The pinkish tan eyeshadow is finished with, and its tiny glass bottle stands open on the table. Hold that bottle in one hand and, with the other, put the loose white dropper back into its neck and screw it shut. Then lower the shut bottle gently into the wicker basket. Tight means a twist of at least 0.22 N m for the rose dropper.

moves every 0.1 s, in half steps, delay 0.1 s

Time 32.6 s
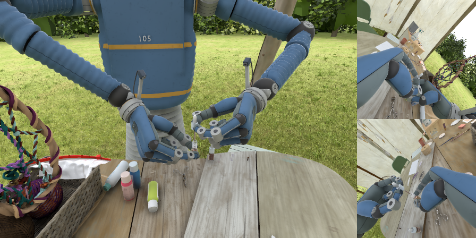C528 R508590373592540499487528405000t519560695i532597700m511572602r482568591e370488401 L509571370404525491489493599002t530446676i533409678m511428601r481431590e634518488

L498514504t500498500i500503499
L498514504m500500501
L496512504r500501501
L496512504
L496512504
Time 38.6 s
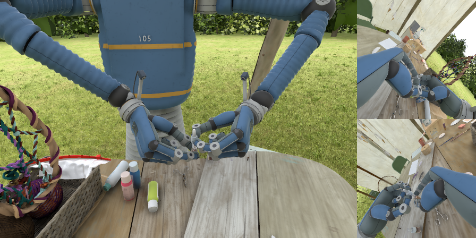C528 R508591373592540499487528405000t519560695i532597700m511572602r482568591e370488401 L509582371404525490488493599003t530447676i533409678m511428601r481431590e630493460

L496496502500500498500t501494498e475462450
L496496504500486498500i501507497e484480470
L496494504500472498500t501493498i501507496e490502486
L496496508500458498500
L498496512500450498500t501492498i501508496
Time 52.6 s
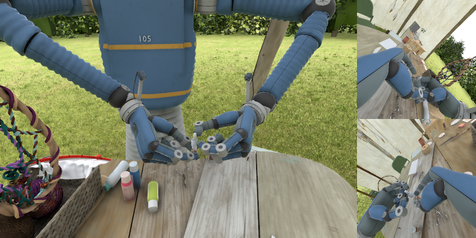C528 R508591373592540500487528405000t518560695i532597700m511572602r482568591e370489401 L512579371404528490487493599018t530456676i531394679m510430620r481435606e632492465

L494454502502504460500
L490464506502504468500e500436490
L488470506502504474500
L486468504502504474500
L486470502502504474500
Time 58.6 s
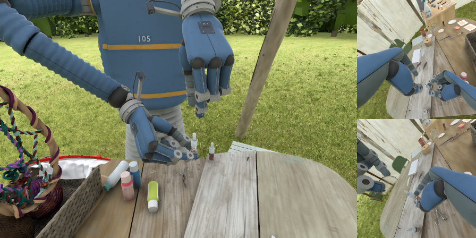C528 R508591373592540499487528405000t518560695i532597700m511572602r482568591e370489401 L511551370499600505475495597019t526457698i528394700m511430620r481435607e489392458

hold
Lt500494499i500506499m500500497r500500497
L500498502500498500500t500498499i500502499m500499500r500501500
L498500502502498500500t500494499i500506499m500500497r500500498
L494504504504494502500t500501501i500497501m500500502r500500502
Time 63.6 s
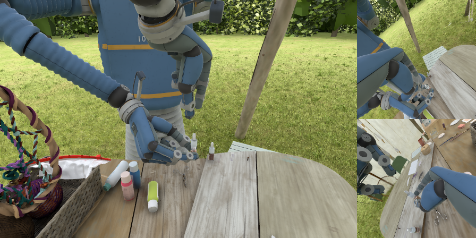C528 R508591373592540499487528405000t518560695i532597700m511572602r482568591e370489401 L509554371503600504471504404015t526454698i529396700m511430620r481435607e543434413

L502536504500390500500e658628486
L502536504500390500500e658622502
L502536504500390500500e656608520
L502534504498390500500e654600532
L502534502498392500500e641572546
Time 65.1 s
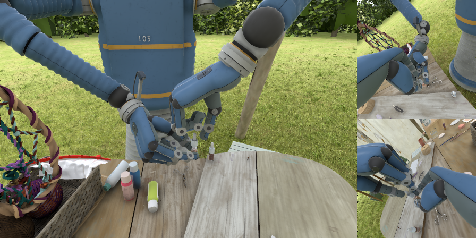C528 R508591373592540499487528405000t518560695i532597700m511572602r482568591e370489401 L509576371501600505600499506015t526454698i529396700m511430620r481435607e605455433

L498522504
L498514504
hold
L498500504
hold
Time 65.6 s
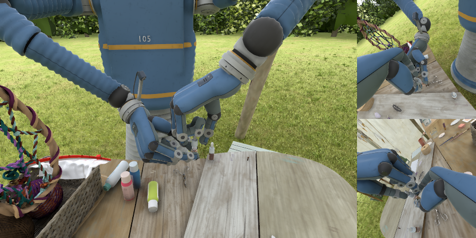C528 R508591373592540499487528405000t518560695i532597700m511572602r482568591e370489401 L510579372500600505600499506015t526454698i529396700m511430620r481435607e606457433

hold
hold
hold
L496496502
hold
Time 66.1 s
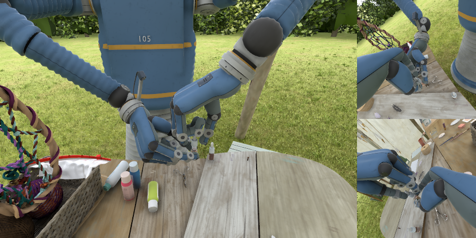C528 R508591373592540499487528405000t518560695i532597700m511572602r482568591e370489401 L510579372500600505600499506015t526454698i529396700m511430620r481435607e606457433

hold
Lt500494500i500506500
hold
Li500506500
Lt500495500i501506500
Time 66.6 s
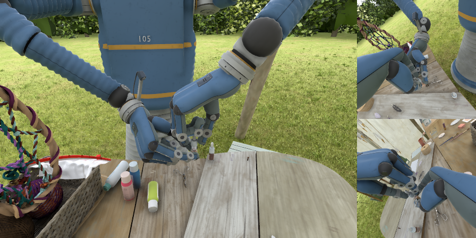C528 R508591373592540499487528405000t518560695i532597700m511572602r482568591e370489401 L509579372500600505600499506007t527449698i529402700m511430620r481435607e605457433

Lt500501500i501506500
Lt500501500i501506500
Lt500498499i500502499
Lt501484496i501511496m500500497r500500497
Lt503471491i504522491m500501495r500500495
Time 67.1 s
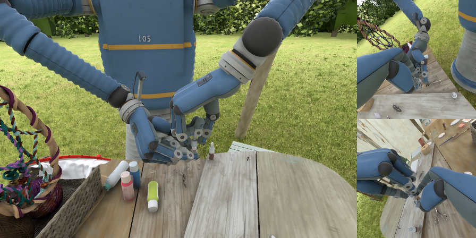C528 R508591373592540499487528405000t518560695i532597700m511572602r482568591e370489401 L509579372500600505600499506003t526448698i529407700m511430619r481435606e605457433

Lt504464487i506532487m500501495
Lt504466488m500500495r500500495
L498496502m500500495r500500495
Lm500500495
Lt505468488i502532486m500500495r500499496
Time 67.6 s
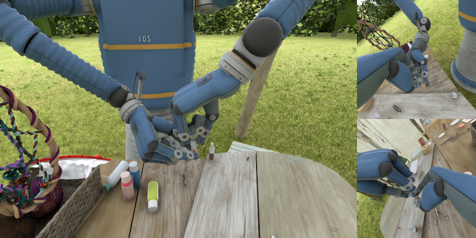C528 R508591373592540499487528405000t518560695i532597700m511572602r482568591e370489401 L509579371500600505600499506000t525445697i533408700m511431610r482435598e605457433

Lt506468488m500500495r500499496
Lm500500495r500499496
Lm500500495r500499496
L498496502500522500500
L498498502500560502500m500498497r500498497
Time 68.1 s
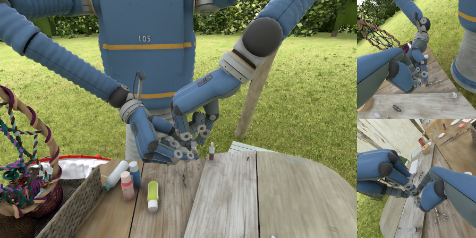C528 R508591373592540499487528405000t518560695i532597700m511572602r482568591e370489401 L509579372500600505600499505000t525445698i530408700m511430603r481433592e605458432

L496498504500596502500
L496498504500620504500
L496498504502630504500
L496496506502632504500
L496496506502634502500
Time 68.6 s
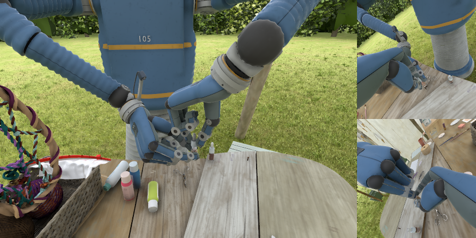C528 R508591373592540499487528405000t518560695i532597700m511572602r482568591e370489401 L510579372499600503577503437001t527445698i530408700m511428601r481432590e591469420

L496496506502634502500
L496496506500634500500
L498498506500632498500
L498496506500632498500
L500496504500632498500
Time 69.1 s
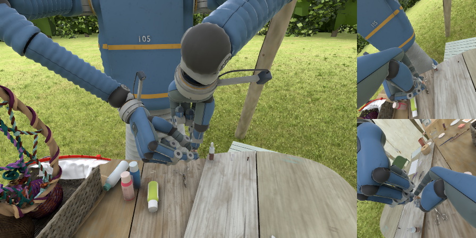C528 R508591373592540499487528405000t518560695i532597700m511572602r482568591e370489401 L510579373498600504499504400001t527445698i530408700m511428601r481432590e568471409

R500496502 L500496502500634498500
L500496502500634500500
L500496502500634500500
L500496502500634500500
L502496500500632500500
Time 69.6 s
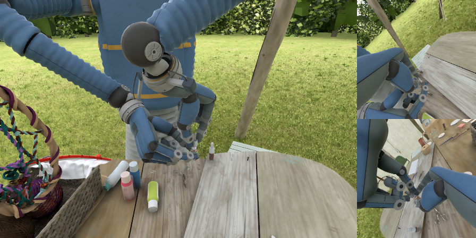C528 R508591373592540499487528405000t518560695i532597700m511572602r482568591e370489401 L510579373499600504421502438001t527445698i530408700m511428601r481432590e557464407

L500496500500632502500
L500496500500632502500
L500496500500632504500
L500496500500632504500e558452527
L500496500500632504500
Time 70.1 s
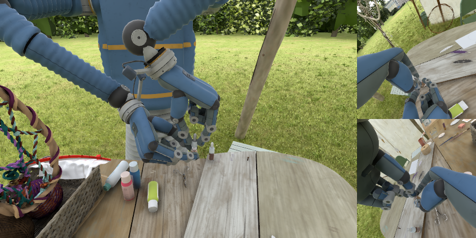C528 R508591373592540499487528405000t518560695i532597700m511572602r482568591e370489401 L511580372500600504403499523001t527445698i530408700m511428601r481432590e561453410

L498496500500632504500
L498496500500632504500e607464551
L498496502500632506500
L498496502500632506500
L496496502500630508500
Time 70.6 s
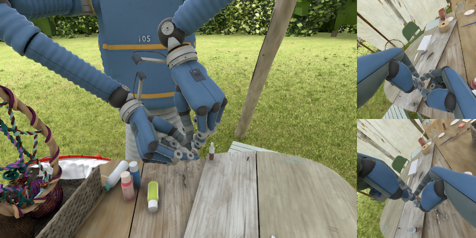C528 R508591373592540499487528405000t519560695i532597700m511572602r482568591e370489401 L511580371502600505457496590001t527445698i530408700m511428601r481432590e581445420

L496496502500628508500e625490581
L496496502498622508500
L498494504498614510500
L498496504498606510500
L498496504500596508500e488446518
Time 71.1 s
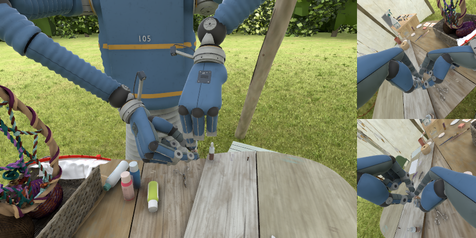C528 R508591373592540500487528405000t519560695i532597700m511572602r482568591e370489401 L510580371502600505537494593001t527445698i530408700m511428601r481432590e598439433

L496496502500590508500
L496494500498584506500
L496494498498584506500
L498494500500586506500
L500494502502590504500
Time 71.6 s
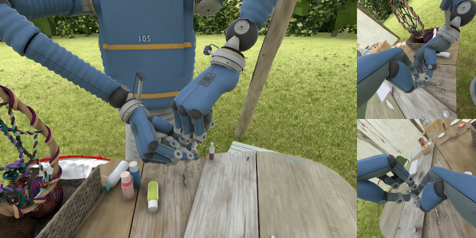C528 R508591373592540499487528405000t518560695i532597700m511572602r482568591e370489401 L509580371500600503584498554001t527445698i530408700m511428601r481432590e582425430

L500496504502588502500
L500496504502582500500
L498498506502570500500
Rt511528490m500501499r499501499 L498498506502556498500
L496498504502542498500
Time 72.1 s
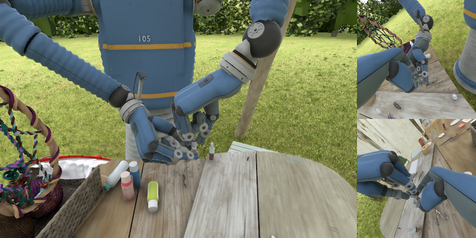C528 R508591373592540499487528405000t519559696i532596700m511572601r481569590e370489401 L510580371500600503600500504001t530445698i530408700m511428601r481432590e566425423

L496498504502528498500
hold
hold
Rt510532489i503470489
hold
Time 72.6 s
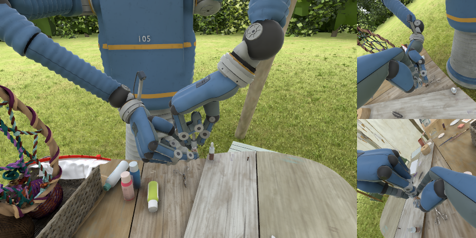C528 R508591373592540499487528405001t519557696i532595699m511572601r481569590e371489401 L510580372501600504600499492001t531445698i530408700m511428601r481432590e562426421

Lt499467488r500499500
hold
Lt499482494i503518494
Lt500498500i500502500r500501500
Lt500501500i500499500
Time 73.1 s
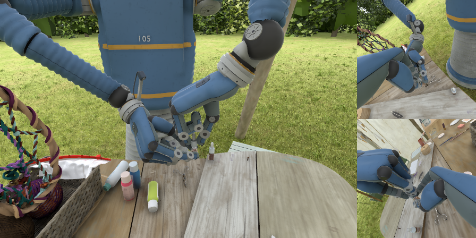C528 R508591373592540499487528405001t519557697i533595700m511572601r481569590e370489401 L509580372501600504600499492003t531446698i529407700m511428601r481431590e562426421

Lt500503500i500498500
Lt499503499i500497499
Lt498505499i499493499m500500503r500501503
Lt496505500m500501508r500502508
Lt496504500i499495500m500504509r500501510
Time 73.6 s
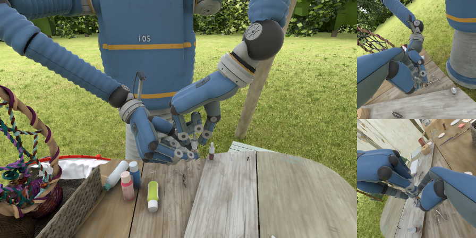C528 R508591373592540499487528405000t518559696i533596700m511572601r481569590e370489401 L509580372501600504600499492012t530452698i529400699m511429605r481433593e562426421

Lt497500501m500501510r500501509
Lm500499507r500501508
L498496502500490500500m500499507
L498496500500468500500m500500504r500501504e514496506
L498496500498444498500m500500504
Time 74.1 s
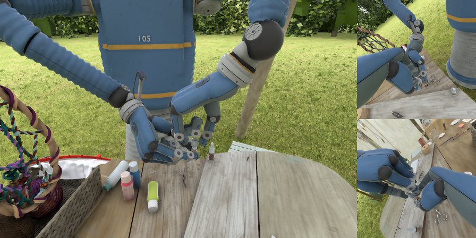C528 R508591373592540499487528405000t518560696i533596700m511572601r481569590e370489401 L509580372501600505600499496013t527453699i528398699m511431617r482435606e563426421

L500496500498430498500
L500496502498434498500
L500496504498456498500
L500494502
hold
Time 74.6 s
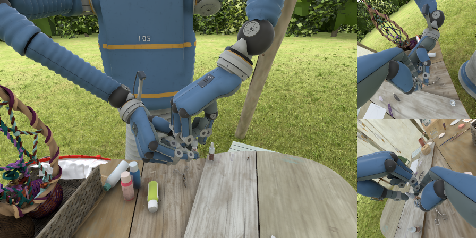C528 R508591373592540499487528405000t518560696i533596700m511572601r481569590e370489401 L510580371501600504594497533013t527453699i528398699m511430619r482435606e571422426

hold
hold
L500498508494500502500
L500496514490500502500
L500496514490500502500
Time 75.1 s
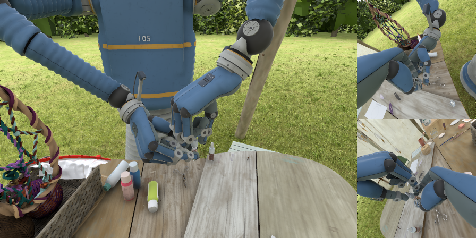C528 R508591373592540499487528405000t518560696i533596700m511572601r481569590e370489401 L510580372501600502594499533013t527452699i528398699m511430619r482435607e574423427

Rt513530489 L500496510492500502500
hold
hold
hold
hold
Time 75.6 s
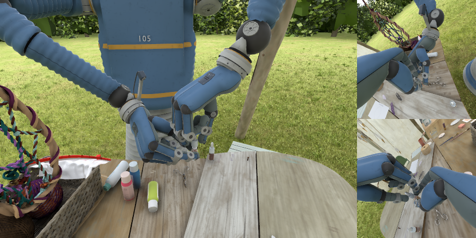C528 R508591373592540499487528405000t518560696i533596700m511572601r481569590e370489401 L510580372500600499594501533013t527452699i528398699m511430619r482435607e579424429

Lt500494500i500502501
Lt499493500i500503501
Lt499493499i500504500
Lt500499500i501507500
Li501506500
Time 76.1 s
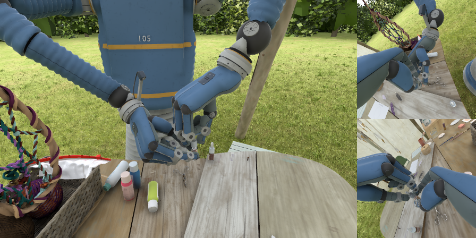C528 R508591373592540499487528405000t518560696i533596700m511572601r481569590e370489401 L510580372500600499594501533005t526447698i529402700m511430619r482435607e580424429

Lt500501500i501506500
hold
Lt501485496i502512496m500500498r500500498
Lt503472491i504523491m500501495r500500495
Lt504463486i506532486m500501495
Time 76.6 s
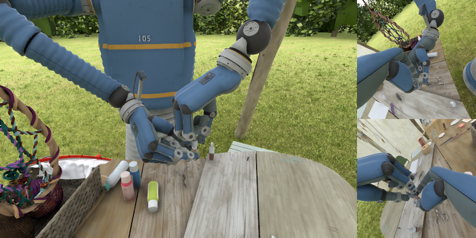C528 R508591373592540499487528405000t518560696i533596700m511572601r481569590e370489401 L510580372500600499594501533002t527446698i530408700m511430617r482435604e580424429

Lt504465487m500500495r500500495
Lm500500495r500500495
Lm500500495
Lm500500495r500499496
Li498532486m500500495r500499496
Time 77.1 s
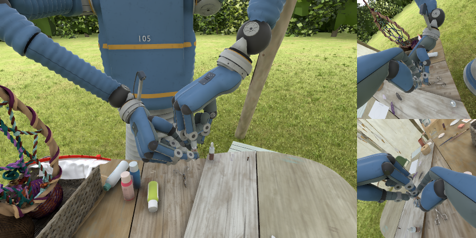C528 R508591373592540499487528405000t518559696i533596700m511572601r481569590e370489401 L510580372500600499594501534000t527444697i538408700m511431609r482435597e580424429

Lt505467488m500500495r500499496
Lm500500495r500499496
Lt506476493i504522492m500499498
Lt502492498i502508498m500500501r500500501
Lt500501500i501499500m500500503r500501503
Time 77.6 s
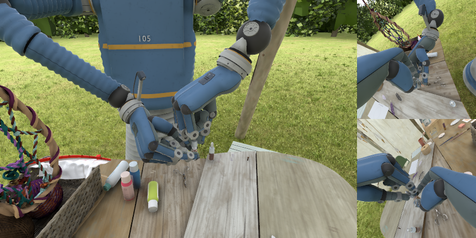C528 R508591373592540499487528405000t518560696i533597700m511572601r481569590e370489401 L510580373500600499594501533001t525446698i531407700m511430604r482434592e580424429

Lt500501500i500498500
Rt514529489 Lt500502500i500497500
Lt500503500i500496500
Lt501506500i498493500m500500503r500501505
Lt502506500m500499506r500501508
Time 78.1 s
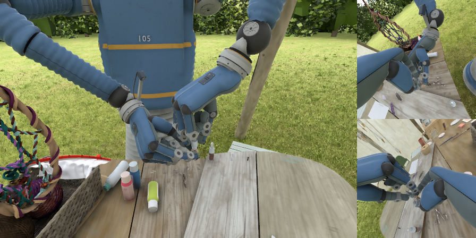C528 R508591373592540499487528405000t519560696i533597700m511572601r481569590e370489401 L510580372500600499594501533009t524450698i530402700m511430607r482435596e579424429

Lt502502500m500500507r500501509
Lm499499506r500500506
Lm499498505r500500504
Lm500500504
Lm500500503
